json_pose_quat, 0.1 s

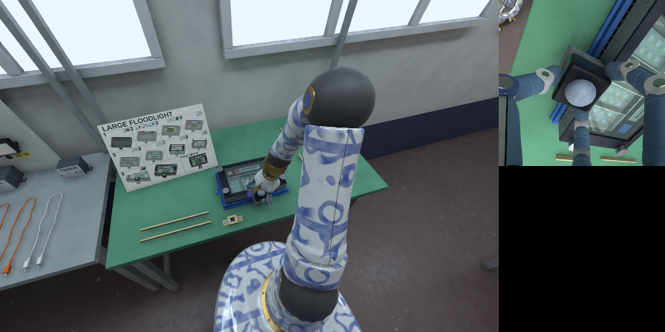R 431 -45 895, 15 14 -98, 99 -1 15, 49, tips 0 -30 145, 30 17 146, -28 16 146. Base. Camera 14 129 1604, 61 -19 -77, -29 -96 0
{"arm": {"position": [0.431, -0.045, 0.895], "rotation": [0.005, 0.702, 0.704, 0.104], "gripper": 0.049, "thumb": [0.000, -0.030, 0.145], "index": [0.030, 0.017, 0.146], "middle": [-0.028, 0.016, 0.146]}, "base": [0.000, 0.000, 0.000]}

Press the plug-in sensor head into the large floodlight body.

{"arm": {"position": [0.431, -0.045, 0.896], "rotation": [0.006, 0.703, 0.704, 0.103], "gripper": 0.035, "thumb": [0.000, 0.004, 0.127], "index": [-0.017, -0.007, 0.112], "middle": [0.019, -0.006, 0.112]}}
